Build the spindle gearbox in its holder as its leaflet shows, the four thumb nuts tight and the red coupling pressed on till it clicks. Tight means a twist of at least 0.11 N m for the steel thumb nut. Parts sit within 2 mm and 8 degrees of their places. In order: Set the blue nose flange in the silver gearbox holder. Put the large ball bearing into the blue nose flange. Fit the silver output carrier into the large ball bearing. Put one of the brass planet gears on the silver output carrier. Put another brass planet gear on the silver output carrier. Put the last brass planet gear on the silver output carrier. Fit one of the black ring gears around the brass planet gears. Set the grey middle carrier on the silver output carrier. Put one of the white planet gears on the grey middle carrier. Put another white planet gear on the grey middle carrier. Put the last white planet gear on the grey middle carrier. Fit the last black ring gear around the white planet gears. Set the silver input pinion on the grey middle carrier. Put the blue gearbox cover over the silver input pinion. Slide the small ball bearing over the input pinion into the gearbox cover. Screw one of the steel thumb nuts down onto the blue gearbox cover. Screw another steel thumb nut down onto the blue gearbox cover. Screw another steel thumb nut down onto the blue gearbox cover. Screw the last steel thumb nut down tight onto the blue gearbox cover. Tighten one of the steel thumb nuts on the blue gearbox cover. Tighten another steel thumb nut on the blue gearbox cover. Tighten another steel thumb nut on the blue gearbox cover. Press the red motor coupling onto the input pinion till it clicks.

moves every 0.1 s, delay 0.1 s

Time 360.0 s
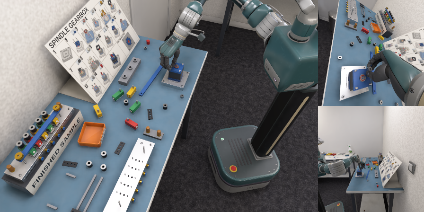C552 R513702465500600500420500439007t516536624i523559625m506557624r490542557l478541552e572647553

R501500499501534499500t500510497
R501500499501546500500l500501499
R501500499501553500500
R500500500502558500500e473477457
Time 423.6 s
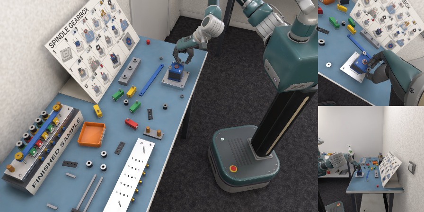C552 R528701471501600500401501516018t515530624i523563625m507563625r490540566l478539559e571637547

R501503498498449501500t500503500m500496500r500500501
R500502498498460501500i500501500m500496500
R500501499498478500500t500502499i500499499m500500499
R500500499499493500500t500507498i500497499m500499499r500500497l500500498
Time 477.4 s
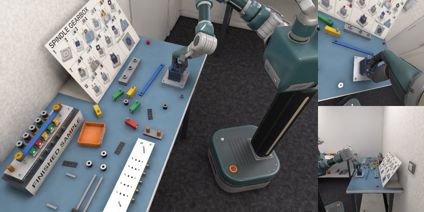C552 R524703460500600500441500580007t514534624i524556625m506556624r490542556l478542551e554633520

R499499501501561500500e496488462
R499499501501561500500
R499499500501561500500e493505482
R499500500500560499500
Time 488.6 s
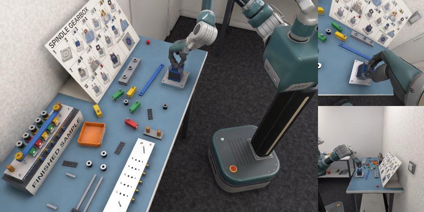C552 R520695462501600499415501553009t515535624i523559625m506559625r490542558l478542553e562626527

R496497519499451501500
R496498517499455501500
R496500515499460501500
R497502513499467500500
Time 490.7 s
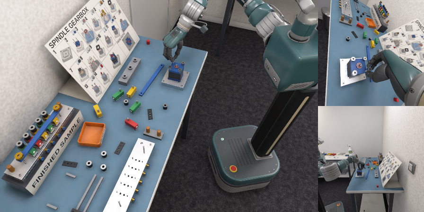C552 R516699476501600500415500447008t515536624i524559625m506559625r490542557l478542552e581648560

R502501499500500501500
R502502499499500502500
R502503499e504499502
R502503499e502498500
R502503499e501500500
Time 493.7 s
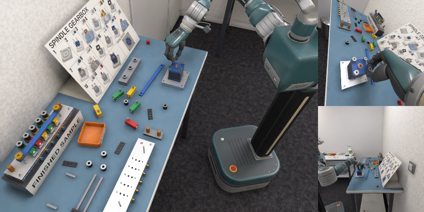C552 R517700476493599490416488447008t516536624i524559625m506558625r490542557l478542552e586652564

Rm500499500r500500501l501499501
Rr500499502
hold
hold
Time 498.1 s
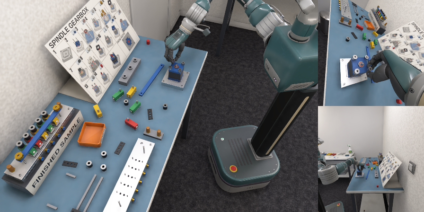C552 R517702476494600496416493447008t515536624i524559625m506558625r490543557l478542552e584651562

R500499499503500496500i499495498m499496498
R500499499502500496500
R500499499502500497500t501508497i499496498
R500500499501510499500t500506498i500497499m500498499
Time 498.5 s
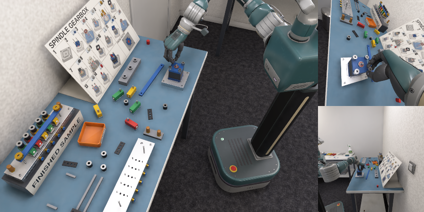C552 R517702476499600499415499447007t515536624i524558625m506558625r490543556l478542551e582649560

R500500499501528499500e489501494
R501500499501542499500t500507498i499496499
R500500500502552499500t501509497
R500500500502557500500i498495499m500497499
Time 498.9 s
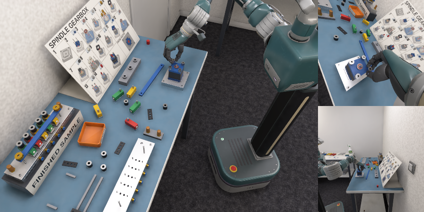C552 R517702476501600499401501484007t515536624i524558625m506558624r490543556l478542551e577648557

R500500500502560500500e464475456
R500500501502560500500
R499500501502561500500
R500500501502561499500t501511497i499497499m500499500e474483451
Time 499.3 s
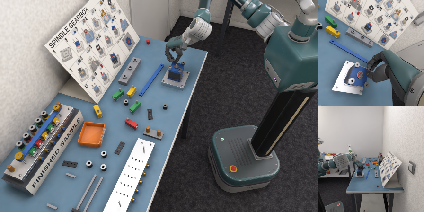C552 R517702475500600499420500560007t515535624i523557625m506556624r490543556l478542551e564639541

R500500501501561499500e481481452
R500499501501560499500e486482457
R500499501501560500500e489486462
R499499501501561500500
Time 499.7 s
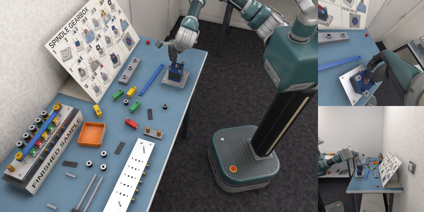C552 R517702475500600500490500599008t514534624i523557625m506557625r490543556l478542551e556633523

R499499501501561500500e491504480
R500500501500561499500
R500499501500560499500
R500499501499560500500
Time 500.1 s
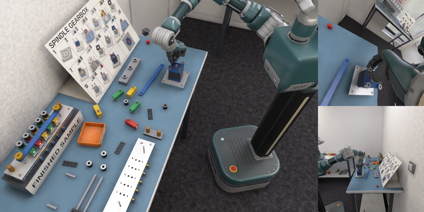C552 R517702475500600501566500575008t513535624i523557625m506558625r490543556l478542551e552633514

R499499501500561500500
R500499501500561500500
R500499501499561500500t505510497m500495498
R500499501499561500500
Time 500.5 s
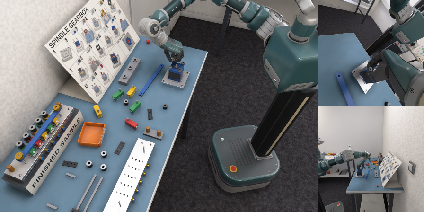C552 R517702475500600501600500503007t513537624i523558625m506560626r490543556l478542551e552637519

R501499500499561500500e520513546
R501499500500561500500e525516550
R501499500499561500500t502508497i499495498e531517552
R501498500499560501500
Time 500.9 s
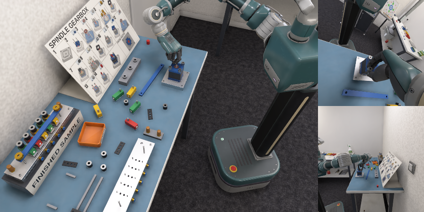C552 R517703476501600501570501429007t515537624i523559625m506559625r490543556l478542551e559641536

R501499499499560501500e538512545
R501499499500560501500
R501499499499557500500
R501499498499552501500
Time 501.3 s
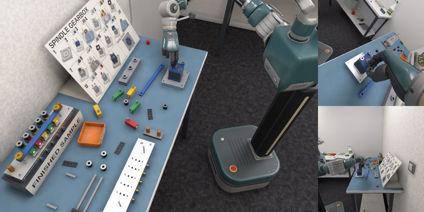C552 R517703476501600502496502400007t516537623i523559625m506559625r490543556l478542551e573644553

R500499498499538501500t500504499i500497499m500498499
R500498498499519501500t499500500i500501500m500501500
R500499499t500499500
Ri500502500m500502500
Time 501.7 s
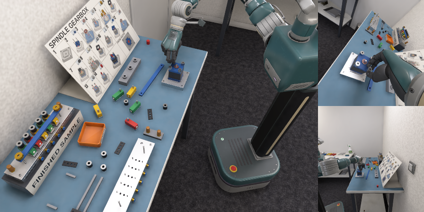C552 R517702476500600500455500411010t516535624i524560625m506559625r490543556l478542551e581641557

Rt500499499i500502500m500503500
Rm500502500
hold
R501499499500497500500e498508502
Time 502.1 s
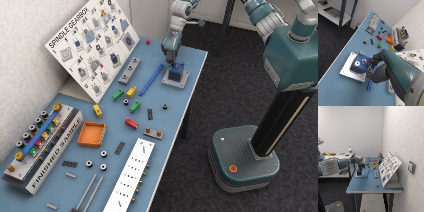C552 R517702476500600500455500411013t516534623i524562625m506562625r490543556l478542551e581641557

R501497499500480500500i500499500e489520500
R500497500500462500500t500498500i500502500m500502500e479527495
R499496500500448501500m500503500r500499502l500499501
R500495499499443501500t500497501r500500503l500500502
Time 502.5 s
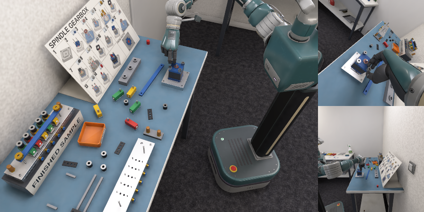C552 R517702476500600500487500401015t516533623i524563625m506563625r490543556l478542551e577647557

R501494498499440501500r500500503l500500503
R501496499499440500500r500500502
R500498499500440500500t500499500r500500502l501498503e463498456
R500499499500440500500r500497504l501498503
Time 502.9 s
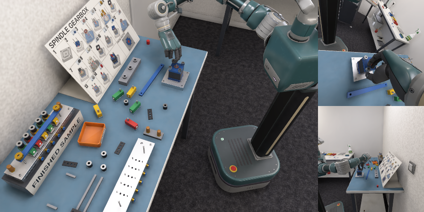C552 R516700476500600499563499422019t515530624i524564625m506564625r490543560l478541554e563650545

R501499499501440501500m501500500r500498504l500499502
R501500499501440501500t500499500r500500502l500500502e477493458
R501500499501440501500r500500502e485479459
R501500499501441501500r500500502l501500502e492469461
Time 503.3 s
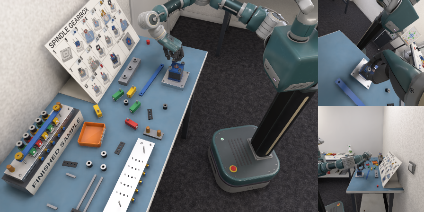C552 R516700476500600499600500493020t515529624i524564625m507564625r490541563l478540557e552648529

R502499499501441501500e498468467
R502499500501440501500r500500501e502472476
R502499500501440501500l500499501e505479488
R502499500500440501500e509476494
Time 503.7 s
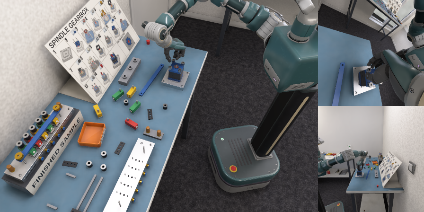C552 R516700475500600499573500569021t515529624i524564625m507564625r490541565l479540559e551637516

R502500500500441501500e512479502
R502499500500441500500
R502500500500441500500e514492522
R502500500499440500500
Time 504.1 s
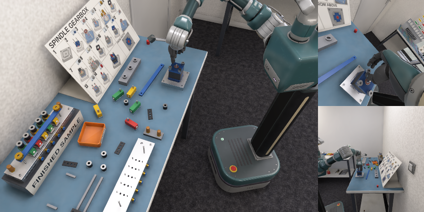C552 R517700475501600500500500600020t515529624i524564625m507564625r490541566l478539560e555629517

R503500499499440501500
R503500499499440501500
R502499498499441501500
R502500498499441500500i500499500m500498500
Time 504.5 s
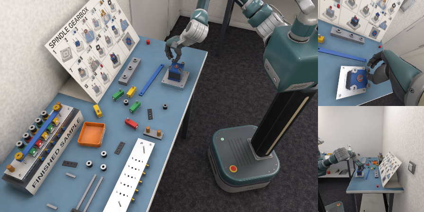C552 R517700476500600500426500567021t515529624i524564625m507564625r490541566l478539560e563629532

R502501498499441500500t500501500m500499500
R501503499498441501500t500506499i500497499m500497499r500500499l501501498e534532549
R501503499498444501500t500503500i500497500m500497500r500500501l501500500
R501502499498448501500t500503500i500496500m500496500
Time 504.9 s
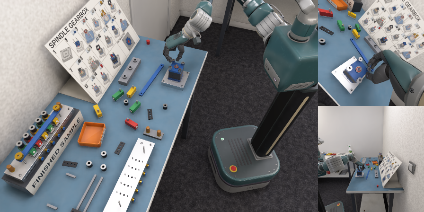C552 R517701476500600501400500493015t515532624i524562625m507562625r490541565l479539559e574639551

R500502499498458501500t500502501m500496501r500500501l500500501
R499501500498477501500i500496500m499500500
R501500500499492500500t500503500i500501500m500501500
Ri500499500m500498499
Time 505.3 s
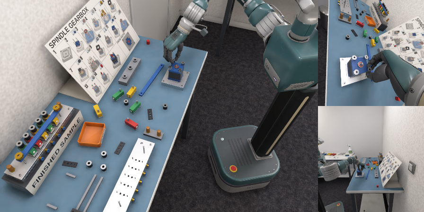C552 R517702476499600500415500448011t515533625i524559625m506559625r490541566l479539560e581648559

R501500499t500506498i499498499m500495499r500500497l500500498
Rt500504498i499497499m500496499
Rt500505498i499497499r500500497l501500497
R501500499500502500500t500507498i500497499m500497499r500500497
R502500499500515500500l501501497e496501497
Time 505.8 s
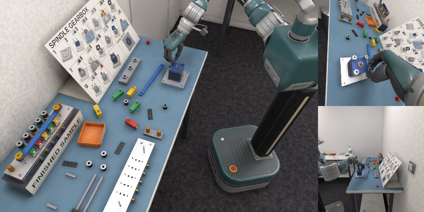C552 R517702476500600500415500448009t516534624i523559625m506558625r490541563l479539558e581648560

R502500500501533499500i500496499r500500497e487499490
R501501499501548499500t500508498m500496499r500500497l500500498
R501501499502555499500t501508498i499495499m500495498l500500498
R500500500502559500500t502509497i498495498r500501497l500500498e465474459
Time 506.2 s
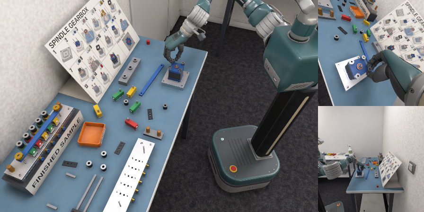C552 R517702476501600500401501483007t515536624i524559625m507558625r491540560l479540554e576646556

R500500500502560500500l500501498
R500500501502560500500m499496498r499501498
R500500501502560500500r499501499l500501499e470487452
R499500501501560499500e477484452
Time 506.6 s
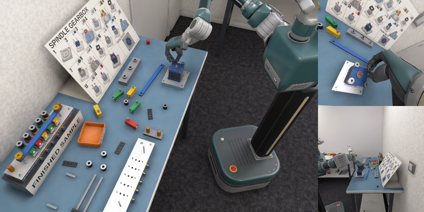C552 R517702475500600499420500559007t515534624i523558625m506556625r490541557l479541552e563638539

R499499501501561499500i500497499m500498499r500501499l500501499e482485455
R499499501501561499500e486489461
R500499501501561500500
R499499501501560500500
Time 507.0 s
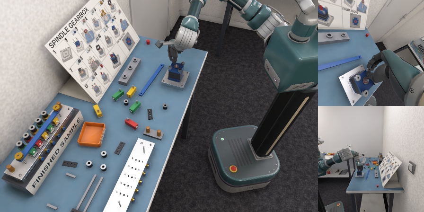C552 R517702475500600500489500599007t514534624i524557624m506556624r490542556l478542551e555632521

R499499501501560499500t504512496r500501500e490510486
R499499501500560499500
R500499501500561500500
R500499501500561500500e500509510
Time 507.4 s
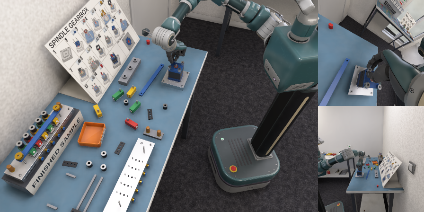C552 R517702475500600500565500576007t514535624i524557624m506557625r490543556l478542551e551635515

R500499501500561500500
R500498501500560500500
R500499501499560500500
R500499501499561500500t504509498i499496499m500494498
